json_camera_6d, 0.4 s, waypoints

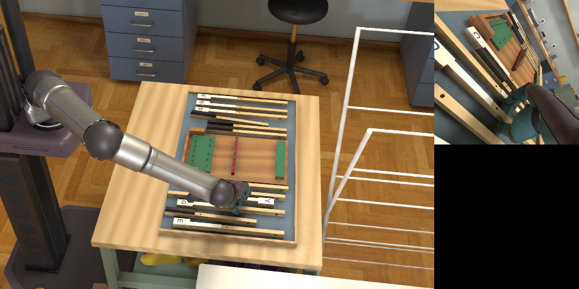R 63 197 1796, 28 69 67, 10 -71 70, 16, tips 15 31 124, 24 62 126, 6 62 125, -10 40 66, -21 39 59. Base. Camera 1456, 2 -70 -72
{"arm": {"position": [0.063, 0.197, 1.796], "rotation": [-0.955, 0.130, 0.268, 0.098, -0.712, 0.695], "gripper": 0.016, "thumb": [0.015, 0.031, 0.124], "index": [0.024, 0.062, 0.126], "middle": [0.006, 0.062, 0.125], "ring": [-0.010, 0.040, 0.066], "little": [-0.021, 0.039, 0.059]}, "base": [0.000, 0.000, 0.000]}

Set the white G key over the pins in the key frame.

{"arm": {"position": [0.063, 0.198, 1.794], "rotation": [-0.955, 0.130, 0.268, 0.098, -0.712, 0.696], "gripper": 0.016, "thumb": [0.015, 0.031, 0.124], "index": [0.024, 0.062, 0.126], "middle": [0.006, 0.062, 0.125], "ring": [-0.010, 0.040, 0.066], "little": [-0.021, 0.039, 0.059]}, "base": [0.000, 0.000, 0.000]}
